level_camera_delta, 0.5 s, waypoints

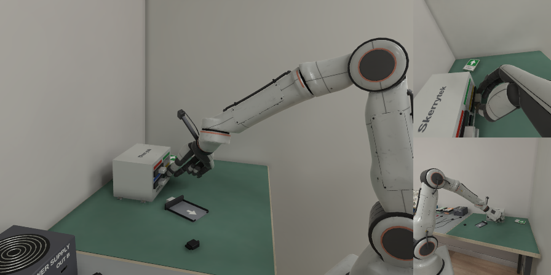R -95 396 954, -65 74 14, 37 15 92, 22, tips 21 46 175, 33 91 178, 9 89 177, -14 58 90, -30 56 82. Base. Camera 1251, 2 27 96, 100 -6 0

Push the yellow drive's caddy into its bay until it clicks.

R504500500500499500499t500501500i500498500m500501500r500501494l500502495 B500500500
